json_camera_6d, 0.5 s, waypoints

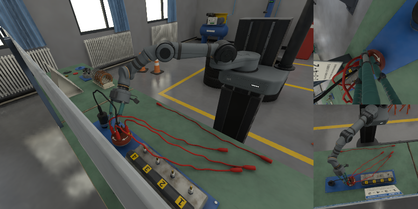R -224 119 739, -20 97 -12, -62 -3 78, 28. Base. Camera 619, -7 -82 -57
{"arm": {"position": [-0.224, 0.119, 0.739], "rotation": [-0.757, -0.230, -0.612, -0.622, -0.032, 0.782], "gripper": 0.028}, "base": [0.000, 0.000, 0.000]}

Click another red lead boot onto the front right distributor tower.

{"arm": {"position": [-0.204, 0.055, 0.753], "rotation": [-0.736, -0.192, -0.649, -0.650, -0.064, 0.757], "gripper": 0.028}, "base": [0.000, 0.000, 0.000]}
